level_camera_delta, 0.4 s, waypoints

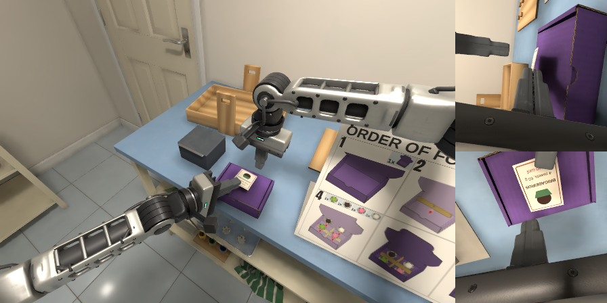R 87 399 350, 0 100 0, -84 0 55, 0. L 19 429 307, 78 26 56, -21 97 -15, 0. Base. Camera 512, 0 71 70, 100 0 0

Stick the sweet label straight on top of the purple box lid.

R476528501500493500500 L497517499500499500499 B500500500
